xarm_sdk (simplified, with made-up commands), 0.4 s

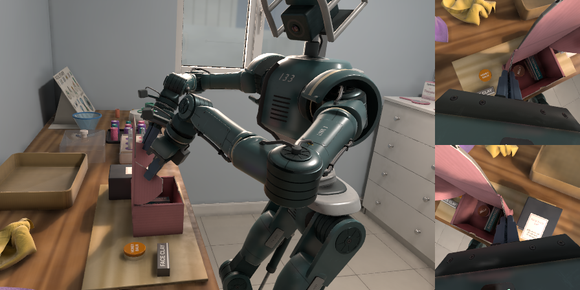R 467 -115 192, 45 30 -84, 56 -83 1, 2. L 468 100 193, 44 -31 -84, -59 -81 -1, 2. Base. Camera 534 935 545, -25 -92 -31, -97 24 7
right.set_servo_cartesian([467.3, -115.1, 192.5, 179.5, -32.6, 34.2])
right.set_gripper_position(19)
left.set_servo_cartesian([468.1, 99.5, 192.7, -179.4, -32.3, -36.2])
left.set_gripper_position(19)
base.move(0.0, 0.0, 0.0)

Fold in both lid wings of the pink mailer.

right.set_servo_cartesian([453.2, -94.3, 186.5, 180.2, -33.9, 17.0])
right.set_gripper_position(31)
left.set_servo_cartesian([453.5, 80.5, 186.7, -180.0, -33.4, -19.1])
left.set_gripper_position(31)
base.move(-0.1, -0.2, 0.0)
